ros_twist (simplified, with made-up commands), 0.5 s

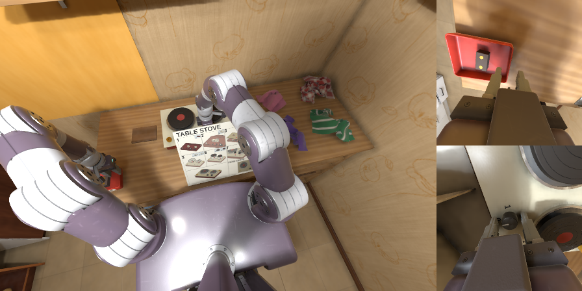R 503 -73 72, -1 0 -100, 100 0 -1, 50. L 371 396 83, 1 1 -100, 6 -100 -1, 34. Base. Camera 6 -13 829, 46 -11 -88, -23 -97 0

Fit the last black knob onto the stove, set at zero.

right_twist: {linear: {x: 0.002, y: -0.032, z: 0.041}, angular: {x: 0.00, y: 0.00, z: 0.00}}
right_gripper: {position: 0.050}
left_twist: {linear: {x: 0.000, y: 0.001, z: -0.001}, angular: {x: 0.00, y: 0.00, z: 0.00}}
left_gripper: {position: 0.034}
cmd_vel: {linear: {x: 0.000, y: 0.000}, angular: {z: 0.000}}
